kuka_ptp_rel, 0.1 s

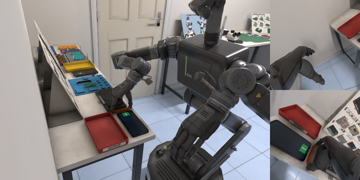R joints 76 39 -70 129 -140 100 -100, 457 -110 814, 0 1 -100, 100 -5 0, 57, tips 15 -2 125, 14 94 126, 6 45 62, -10 42 56, -22 42 51. L joints 69 68 -32 128 68 -96 47, 453 302 939, 0 0 -100, -100 0 0, 96, tips 15 12 123, 21 -106 124, 4 -106 125, -13 -107 122, -28 -104 102. Torso joints 170. Base. Camera 815 554 1341, -47 -73 -49, -85 52 6

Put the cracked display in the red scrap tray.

R: GRIP(43.4)
R: SET_thumb({thumb_x 0.0, thumb_y -9.1, thumb_z -0.5})
R: SET_index({index_x -0.5, index_y 9.0, index_z -0.5})
